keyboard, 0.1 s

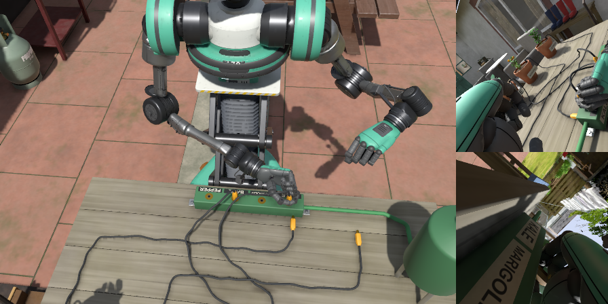R 145 966 580, 30 7 -95, 94 16 31, 0, tips 17 43 108, 19 51 110, 6 46 61, -10 43 56, -22 42 51. L 308 839 633, -33 91 -25, 75 41 53, 18, tips 17 -24 106, 17 -70 108, 6 -43 74, -10 -40 66, -21 -39 60. Base. Camera 1035, -3 78 63, 100 4 0

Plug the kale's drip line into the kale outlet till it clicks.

R> r1
